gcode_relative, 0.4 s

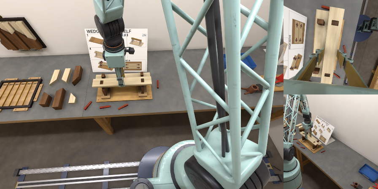R 526 292 161, 0 0 -100, -100 0 0, 57. Base. Camera 47 205 780, 51 -4 -86, -7 -100 0

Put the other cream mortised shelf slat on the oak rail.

G91 G1 X0.4 Y0.1 Z-9.6 A0.0 B0.0 C0.0 S47.4
